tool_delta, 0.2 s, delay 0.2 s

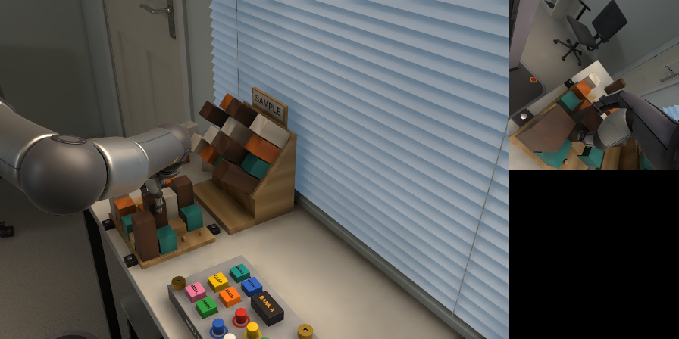R -203 570 821, 1 100 0, -53 0 85, 30, tips 13 17 104, 20 60 105, 5 60 105, -9 36 47. Base. Camera 1390, 0 51 86, 100 0 0

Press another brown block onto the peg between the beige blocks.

R501500517500500500485t504536485i498481494m499482493r500500499
